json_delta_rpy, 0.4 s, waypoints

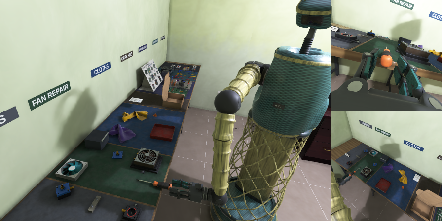R 790 -238 20, 47 -88 -6, -88 -47 -1, 50. Base. Camera 1353 160 858, -66 -58 -48, -68 73 6

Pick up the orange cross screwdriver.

{"arm": {"position": {"x": -0.2, "y": -0.8, "z": -2.8}}}
